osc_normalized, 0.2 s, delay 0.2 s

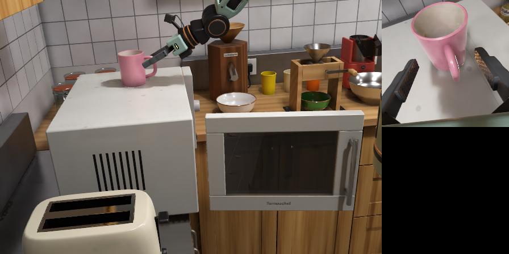R 756 337 1264, 74 48 -47, 54 -84 0, 80. Camera -137 1170 1567, 61 -68 -40, -76 -64 -6

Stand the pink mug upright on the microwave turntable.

[0.084, 0.052, -0.051, 0.000, 0.000, 0.000, -1.00]
